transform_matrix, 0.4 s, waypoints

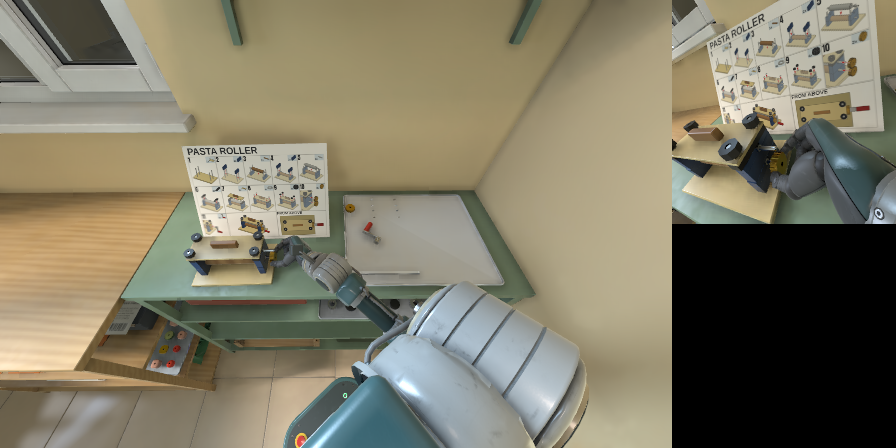R 496 -132 49, 52 65 -56, 78 -62 0, 15, tips 15 26 124, 16 68 125, 6 45 64, -10 41 57, -22 41 52. Base. Head -39 50. Camera 111 -52 619, 50 -40 -77, -63 -78 0
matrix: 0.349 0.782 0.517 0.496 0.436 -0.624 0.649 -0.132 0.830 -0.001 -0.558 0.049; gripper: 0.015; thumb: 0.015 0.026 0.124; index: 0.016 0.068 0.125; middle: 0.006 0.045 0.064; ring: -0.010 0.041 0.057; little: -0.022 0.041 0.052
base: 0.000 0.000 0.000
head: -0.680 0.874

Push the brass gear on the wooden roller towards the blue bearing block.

matrix: 0.349 0.782 0.517 0.493 0.437 -0.623 0.648 -0.136 0.829 0.000 -0.560 0.049; gripper: 0.000; thumb: 0.016 0.032 0.123; index: 0.016 0.061 0.124; little: -0.021 0.041 0.052
